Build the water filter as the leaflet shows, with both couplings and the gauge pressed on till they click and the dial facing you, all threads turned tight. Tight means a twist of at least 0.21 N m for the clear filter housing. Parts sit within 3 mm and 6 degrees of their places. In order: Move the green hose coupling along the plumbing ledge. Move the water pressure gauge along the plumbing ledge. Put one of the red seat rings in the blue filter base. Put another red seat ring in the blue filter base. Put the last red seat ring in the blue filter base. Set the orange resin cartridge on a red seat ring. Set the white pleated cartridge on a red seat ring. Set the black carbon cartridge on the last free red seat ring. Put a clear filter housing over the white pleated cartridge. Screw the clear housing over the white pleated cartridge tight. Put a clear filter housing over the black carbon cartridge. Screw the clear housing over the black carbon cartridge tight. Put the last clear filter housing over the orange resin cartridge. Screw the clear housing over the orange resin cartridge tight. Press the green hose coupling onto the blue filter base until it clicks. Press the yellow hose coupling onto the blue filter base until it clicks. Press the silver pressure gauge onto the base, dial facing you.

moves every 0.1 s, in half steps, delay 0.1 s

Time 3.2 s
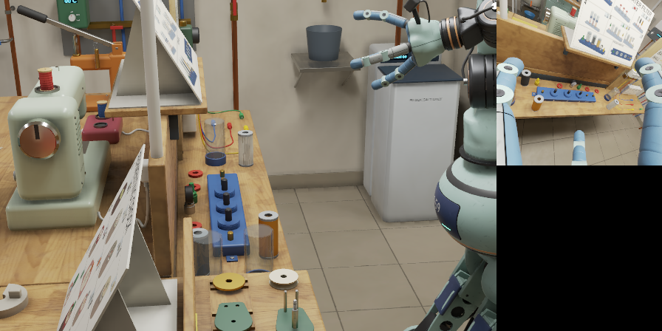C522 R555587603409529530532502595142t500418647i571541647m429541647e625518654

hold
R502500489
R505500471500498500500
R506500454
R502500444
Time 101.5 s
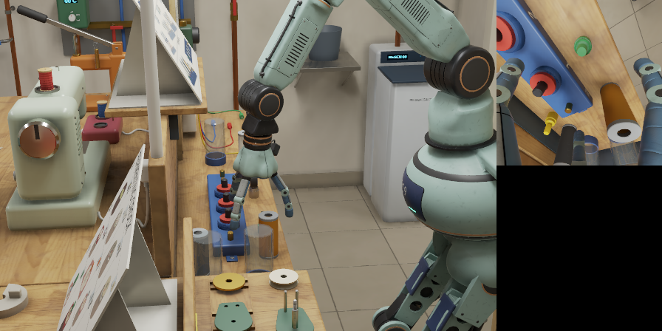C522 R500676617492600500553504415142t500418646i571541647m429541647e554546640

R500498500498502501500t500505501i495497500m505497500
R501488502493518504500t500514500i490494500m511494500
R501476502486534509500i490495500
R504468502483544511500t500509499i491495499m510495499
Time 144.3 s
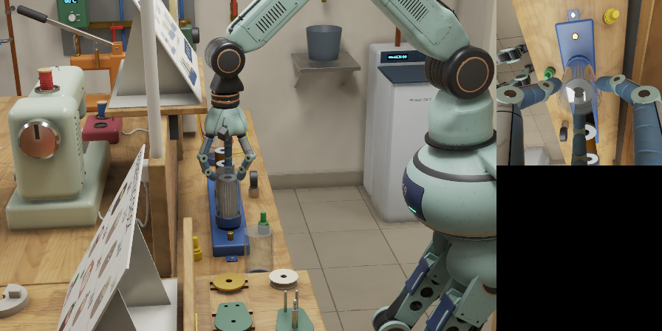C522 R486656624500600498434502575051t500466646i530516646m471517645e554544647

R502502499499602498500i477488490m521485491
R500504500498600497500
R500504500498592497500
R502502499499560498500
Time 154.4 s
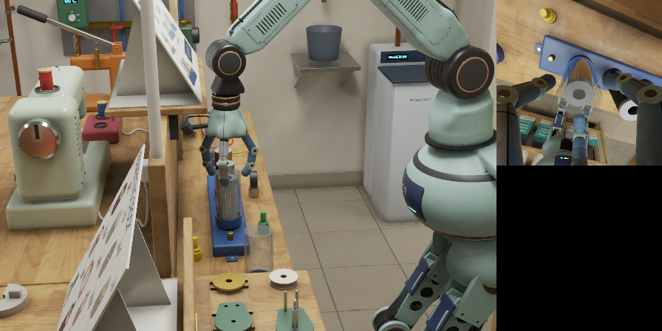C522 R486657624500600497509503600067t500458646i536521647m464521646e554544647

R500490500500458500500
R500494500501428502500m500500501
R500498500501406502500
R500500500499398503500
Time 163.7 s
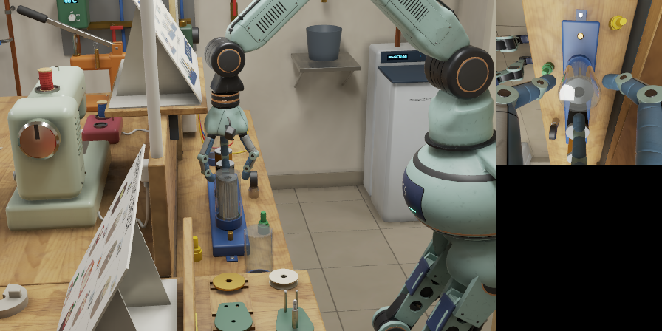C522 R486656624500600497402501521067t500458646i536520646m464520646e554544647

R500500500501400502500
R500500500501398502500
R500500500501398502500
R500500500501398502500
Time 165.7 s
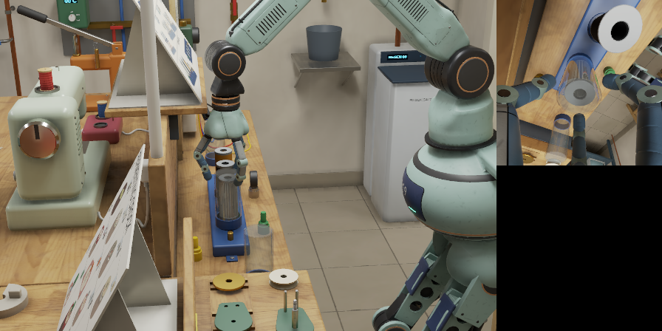C522 R486657624500600498600500506067t500458646i536520646m464520646e554544646

hold
Rt500509500i492496500m508496500
Rt500503500i495498500m504498500
Ri498499500m501499500
Rt500499500i496498500m504498500
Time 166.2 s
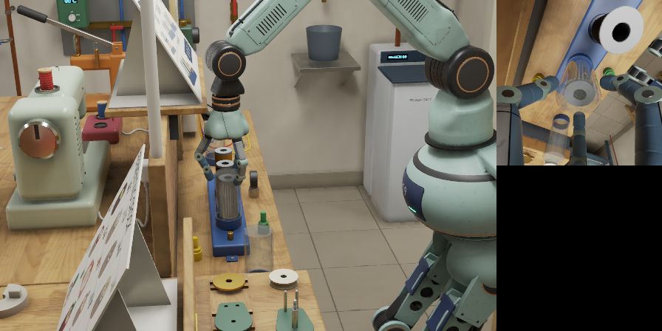C522 R486657624500600498600500506057t500463646i531518646m469518646e554544646

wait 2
Rt500504499i495497498m505497498
Rt500512497i485491495m515492495
Rt500519494i477487490m523487490
Rt500519494i475486489m525486489
R500500500500516500500
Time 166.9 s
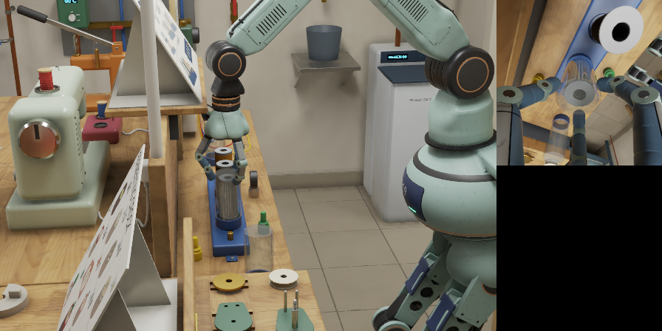C522 R487657624500600498600500504052t500465646i529517646m471517646e554544646

R500500500499558498500
R500500500499594498500
R500500500501608497500
R500500500501608497500
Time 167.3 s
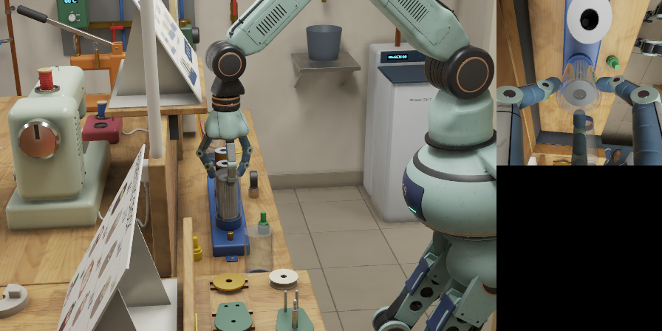C522 R487657624500600498586499448052t500465646i529516646m471517646e554544646

R498500501499606498500
R500500500498608497500
R501500502498610497500
R501500502500608496500
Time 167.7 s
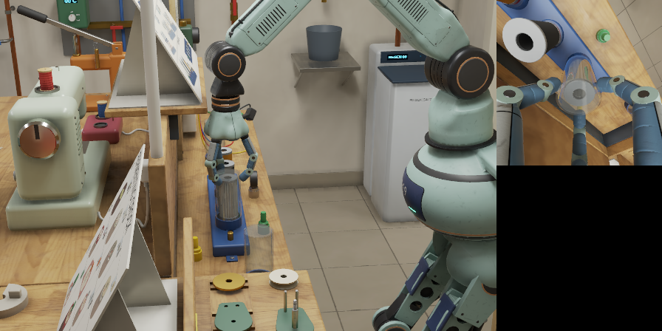C522 R486657624500600498512498401051t500466646i529517646m471517646e553544646

R501500502500608496500
R501500502498610497500
R501500502499610498500
R501500502498610497500
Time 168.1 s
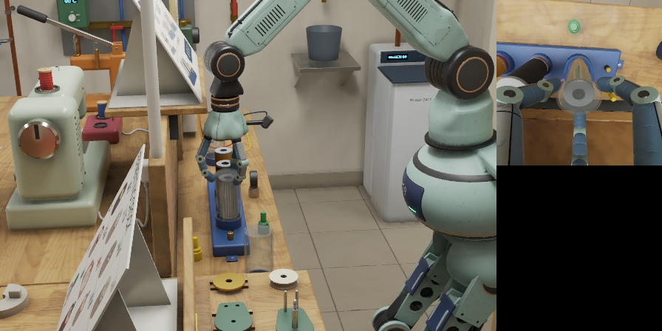C522 R486658624500600498436499423051t500466646i529517646m472518646e553544646

R502500499498608497500i474487488m523485489
R502500499498610497500
R502500499498608497500
R500500500498610497500
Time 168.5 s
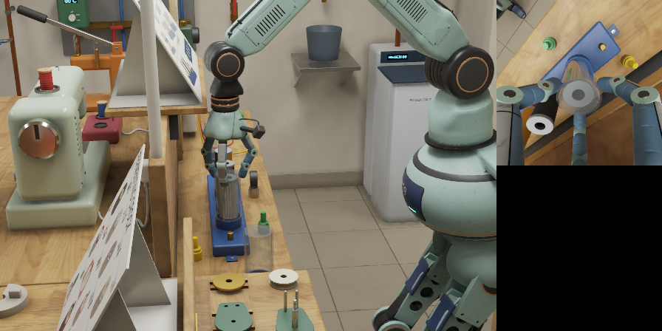C522 R486658624501600498401500485051t500466646i529517646m472517646e553545646

R502500499499606498500
R502500499499608498500
R502500499499608498500
R500500500498610497500
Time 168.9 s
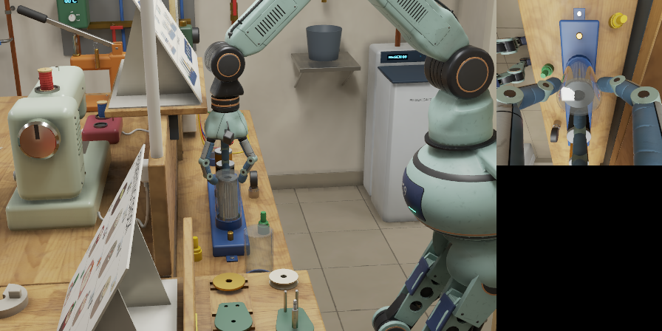C522 R486658624501600498421502561051t500466646i529517646m472517646e553544646

R500500500497608499500
R502500499499608498500
R502500499499608498500
R500500500499592498500i473488488m522485490
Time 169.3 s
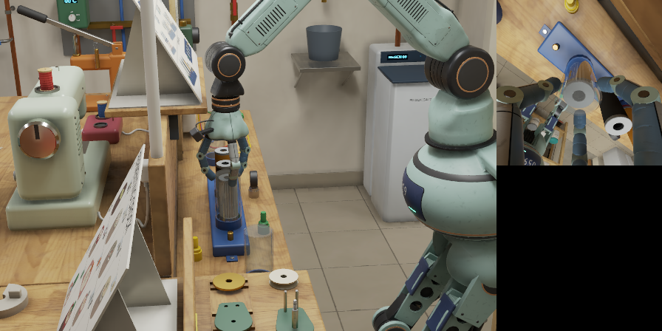C522 R486658624500600498490502599051t500466646i529517646m472517646e553544646

R500500500499550498500
hold
hold
hold
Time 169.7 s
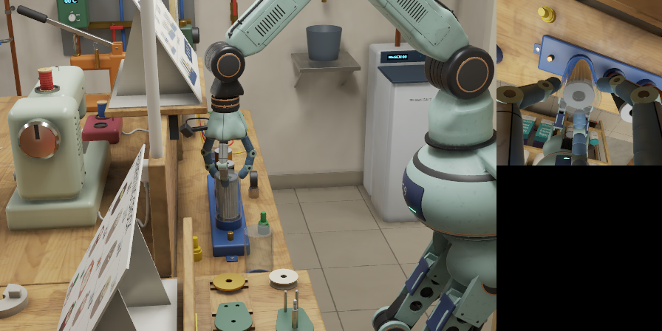C522 R486658624501600497512502599053t500465646i529517646m471517646e553545646

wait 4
Rt500511497i484493494m514492495
Rt500502500i497499500m503498500
Rt500498500i501501500m499501500
Rt500496500i503502500m497502500
Rt500495500i505503500m495503500
Rt500495500i506503500m494503500
Rt500497500i504502500
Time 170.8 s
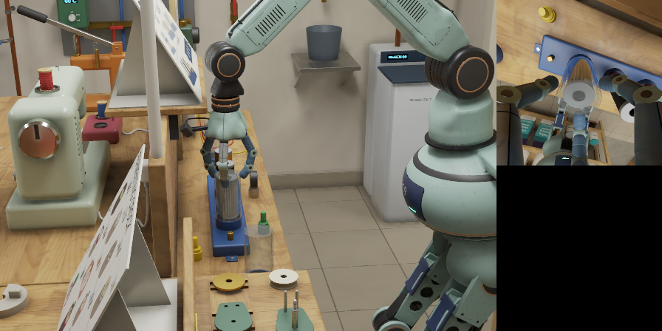C522 R486658624501600497512503599063t500460646i534520647m466520646e553544647

Rm498501500
R499498498499494503500
R499494498499480503500
R502490499500460500500
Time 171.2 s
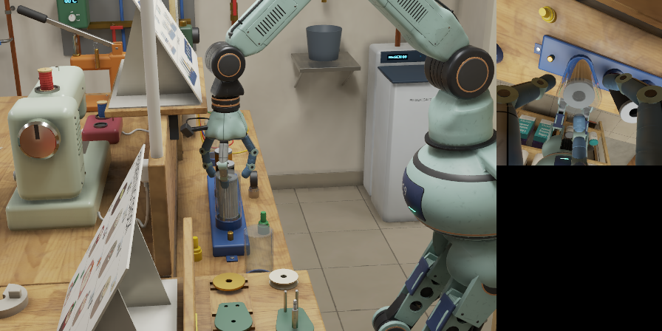C522 R486658624499600497508503600067t500458646i536521646m464521646e554544647

R501494502500432500500
R500498500501412502500
R500500500499402503500
R500500500499400503500
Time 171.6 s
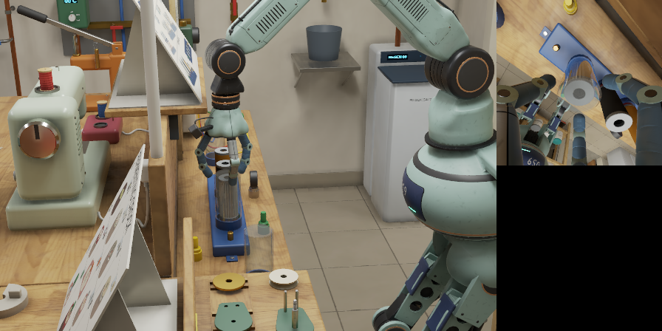C522 R487656624500600497456503590067t500458646i536521646m464521646e554544647

R498500501499402503500
R500500500501402502500
R500502500501404502500
R500502500499404503500
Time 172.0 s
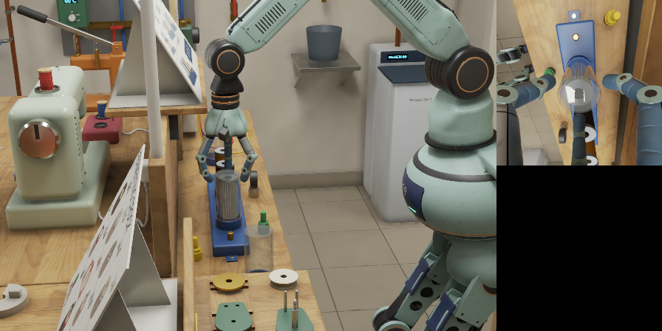C522 R486657624501600497404502527067t500458646i536521646m464521646e554544647

R500500500499402503500
R500498500499402503500
R500500500501402502500
R500500500501402502500
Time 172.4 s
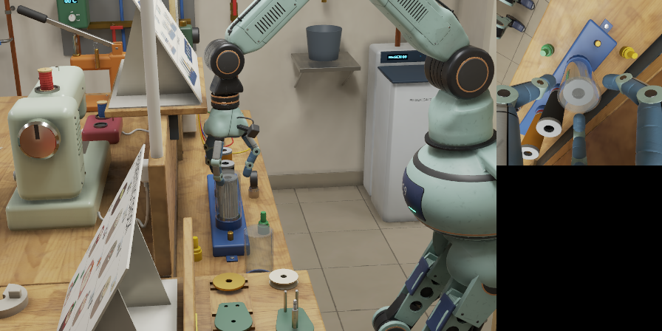C522 R486656624501600497407500464067t500458646i536521646m464521646e553544647

R500500500499404503500
R500500500499404503500
R500500500500402504500
R500502500501410502500
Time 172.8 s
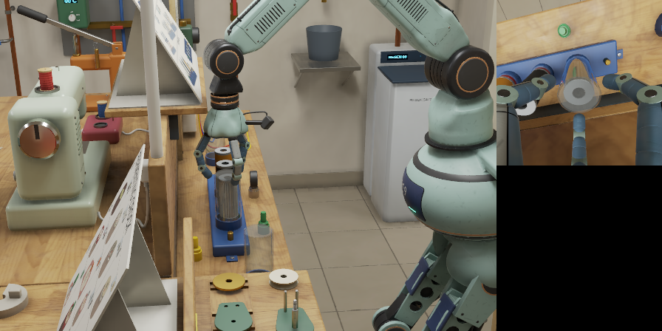C522 R486656624501600497455498411067t500458646i536521646m464521646e554544647

R500508500501436502500
R500510500500462500500
R502506499500482500500
hold
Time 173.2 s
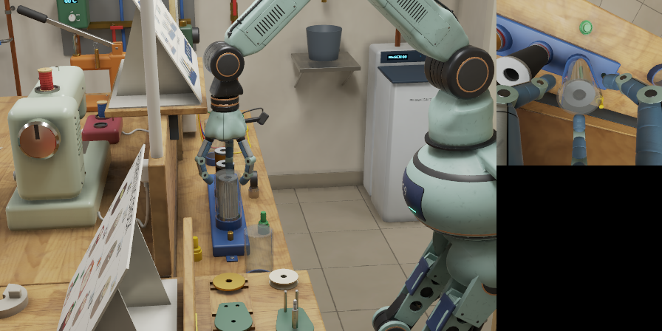C522 R486658624502600498496498400067t500458646i536521646m464521646e553545646

R500500500
Rt500509500i492495500m508496500
Rt500502500i497498500m502499500
Rt500508498i490494497m510494498
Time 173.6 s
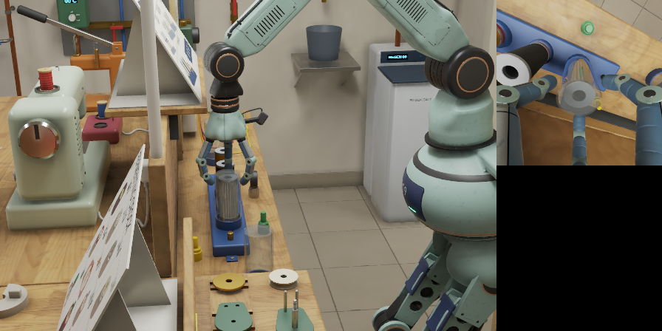C522 R486658624501600498496498400058t500463646i532518647m468519646e553545646

Rt500504500i496498500m499500500
Ri500500501
Rt500505500i492496499m507496499
Rt500512496i482490493m519490494
Rt500518493i474485488m525485490
R500500500500516500500m524487490
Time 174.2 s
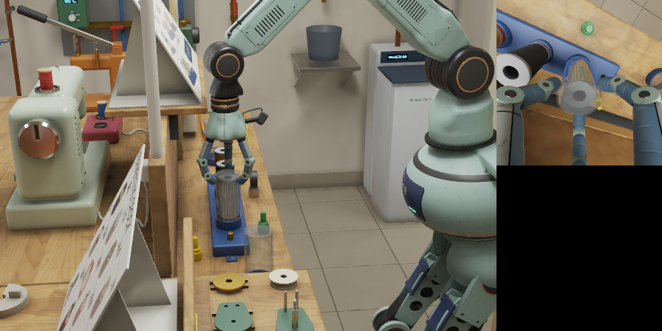C522 R486658624501600498495498400052t500466646i529517646m470517646e553545646

R500500500500554500500i476486490
R500500500499586498500
R500500500499600498500i476486489m522486491
R500500500501602497500
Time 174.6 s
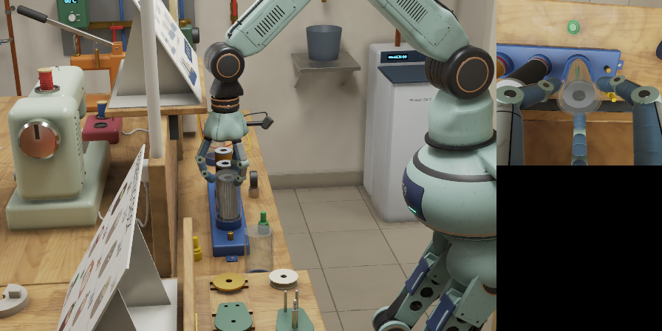C522 R486658624501600497445498417052t500466646i530516646m471518646e553545646

R500500500500600496500
R500500500498602497500
R500500500499602498500
R500500500501602497500
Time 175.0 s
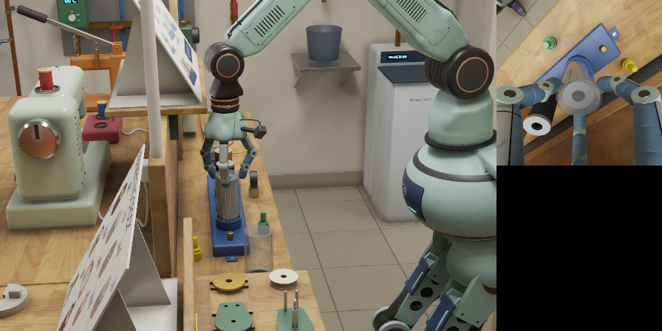C522 R486658624500600497401500487052t500466646i530516646m471518645e553545647

R500500500500600496500
R500500500498598497500
R502500499499600498500i475488489
R502500499499590498500
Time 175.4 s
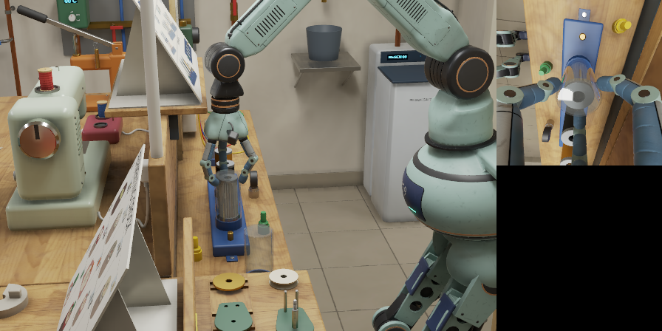C522 R486658624500600497414501550052t500466646i530516646m471518645e553545646

R500500500499564498500
R500500500499540498500
R500500500499532498500
R500500500499532498500
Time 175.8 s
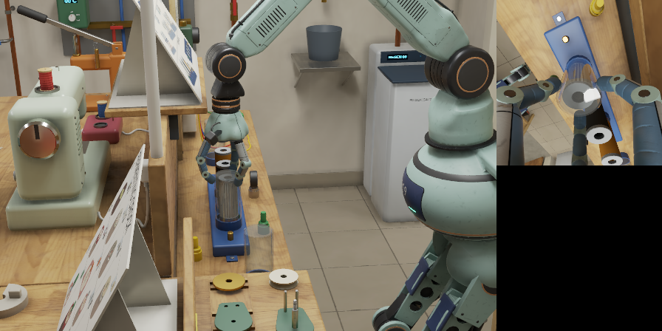C522 R486658624500600498441502580052t500466646i531515646m472518645e553545646

R500500500497532499500i474489489m520485492
R500500500497532499500
R500500500499532498500
R500500500499530498500
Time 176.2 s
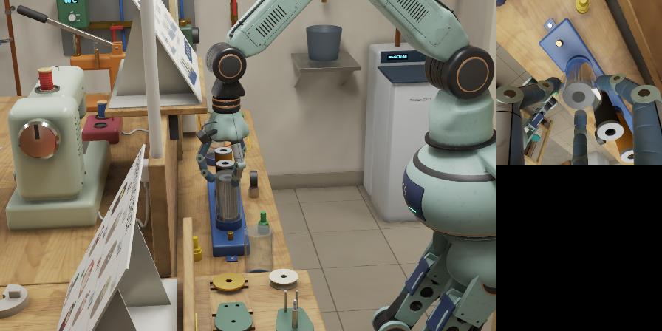C522 R486658624500600498458502591052t500466646i531514646m472518645e553544646

R499500498499522498500t500518494i473491489m518484492
R499500498497516499500
R500500500497514499500
R500500500497514499500i472492489m517483492
